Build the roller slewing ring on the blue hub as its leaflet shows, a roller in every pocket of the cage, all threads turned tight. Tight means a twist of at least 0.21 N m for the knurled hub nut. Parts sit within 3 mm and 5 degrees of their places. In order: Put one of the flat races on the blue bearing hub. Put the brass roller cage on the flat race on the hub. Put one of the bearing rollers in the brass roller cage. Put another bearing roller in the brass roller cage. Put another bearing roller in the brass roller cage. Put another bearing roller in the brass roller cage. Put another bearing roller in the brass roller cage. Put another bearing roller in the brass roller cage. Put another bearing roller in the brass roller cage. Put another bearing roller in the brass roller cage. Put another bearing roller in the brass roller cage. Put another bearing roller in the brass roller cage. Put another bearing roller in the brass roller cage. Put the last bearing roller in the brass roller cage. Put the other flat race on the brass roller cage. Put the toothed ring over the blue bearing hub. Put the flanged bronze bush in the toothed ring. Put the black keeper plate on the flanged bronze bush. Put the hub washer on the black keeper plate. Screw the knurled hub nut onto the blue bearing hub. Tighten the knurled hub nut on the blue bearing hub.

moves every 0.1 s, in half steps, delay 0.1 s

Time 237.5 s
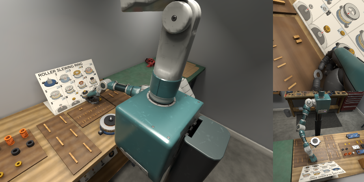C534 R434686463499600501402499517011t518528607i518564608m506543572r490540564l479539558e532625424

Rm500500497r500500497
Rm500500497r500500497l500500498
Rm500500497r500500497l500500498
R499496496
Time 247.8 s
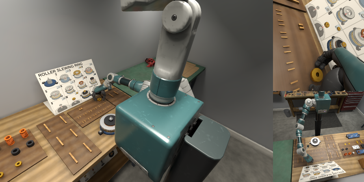C534 R446682473500600500400500491046t515517625i524577625m506577626r490540566l478539560e534620428

Rt500504500i500498500m500496500
Rt500510500i500492500m500491500
Rt500513500i500488500m500487500
Rt500513499i500489500m500488499
Rt501505499i500499500m500497499
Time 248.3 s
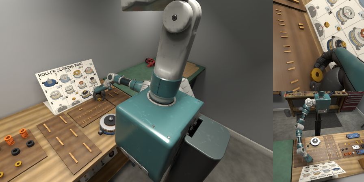C534 R446682473500600500400500491028t515525625i524568625m506567626r490540566l478539560e534619428

Rt502518494i499496498m500493496r500500498l501500498
Rt504531488i498490496m499488494r500500497
R499498496t504534486i498486495m499484493l501500497
Rt503533486i498482495m499481492r500500497
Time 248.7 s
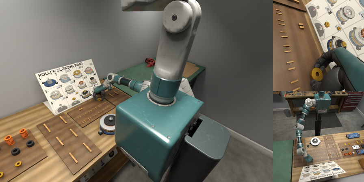C534 R446682473500600500400500491025t516529624i523569625m506568625r490540563l479540557e534620428

Rt502532487r500500497l500500498
Rt501525491i498486496m500484494l500500498
Rt501522493i498488497m500486495r500500497l500500498
Rt501523492l500501498
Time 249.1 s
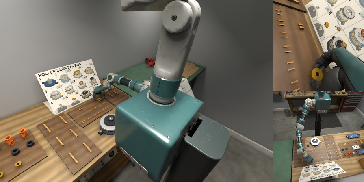C534 R446682473500600500400500491025t515528624i523568625m505567625r490540560l479540555e534620428

Ri499488497r500501497l500501498
hold
Rl500501498
Rt500523492r499501498
hold
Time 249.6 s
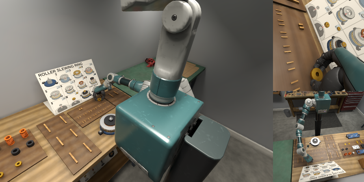C534 R446682473500600500400500491025t515528624i524568625m505568625r490541557l478541552e534620428

hold
Rr500502499l500501499
hold
R501496496
hold
R501496496
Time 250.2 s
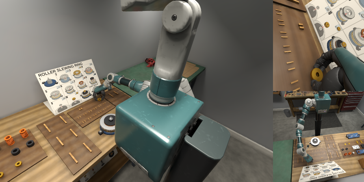C534 R446682473500600500400500491025t514528624i524568625m505568625r490543556l478542551e534620428

hold
hold
R501484496
R502472492500498500500
R513466473500488500500
